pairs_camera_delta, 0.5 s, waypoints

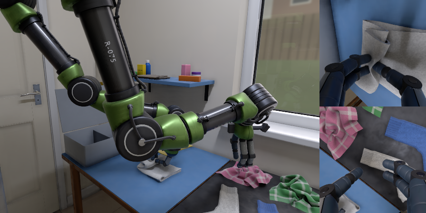R 272 179 679, 4 96 29, 7 28 -96, 35, tips 0 -26 146, 12 26 147, -12 25 147. L -15 233 879, -50 65 58, 52 75 -40, 1, tips 0 8 142, 12 -11 145, -12 -10 145. Base. Camera 467, 1 -98 -22

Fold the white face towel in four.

R: position x=+0 y=+0 z=+0 grip=+1 thumb thumb_x=+0 thumb_y=-1 thumb_z=+0 index index_x=+0 index_y=+1 index_z=+0 middle middle_x=+0 middle_y=+0 middle_z=+0 | L: position x=+15 y=+7 z=-15 rotation rx=+1.6 ry=+0.9 rz=-1.6 grip=-1 thumb thumb_x=+0 thumb_y=-17 thumb_z=-10 index index_x=+0 index_y=+17 index_z=-8 middle middle_x=+0 middle_y=+15 middle_z=-8 | base forward=+0 left=+0 turn_left=+0.0
